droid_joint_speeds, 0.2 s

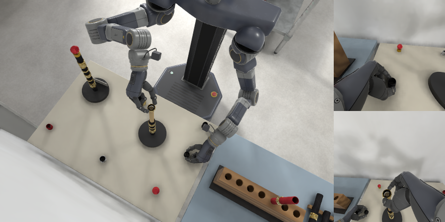R joints 27 99 -53 92 71 -83 88, 534 5 361, 11 63 -77, 98 -18 0, 14, tips 16 27 124, 15 68 125, 7 44 67, -10 42 59, -21 41 54. L joints 67 30 -64 102 42 -62 39, 544 213 19, 22 -60 -77, -94 -34 0, 12, tips 15 -28 125, 15 -66 126, 6 -44 74, -10 -40 66, -22 -39 60. Torso joints 421. Base. Camera 819 193 1202, -33 -14 -93, -49 87 4

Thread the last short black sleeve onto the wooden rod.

[0.05, -0.19, -0.11, 0.17, -0.14, 0.10, 0.06, 1.00, -0.005, -0.002, 0.000, 0.000, 0.000, 0.000, 0.000, 0.000, 0.000, 0.000, 0.000, 0.000, 0.000, 0.000, 0.000, -0.04, 0.06, 0.04, 0.01, 0.02, -0.03, 0.05, 1.00, 0.005, -0.021, -0.008, 0.004, 0.018, -0.008, 0.000, 0.001, -0.008, 0.000, 0.000, -0.011, 0.005, 0.001, -0.009, 0.000, 0.000, 0.000, 0.00]
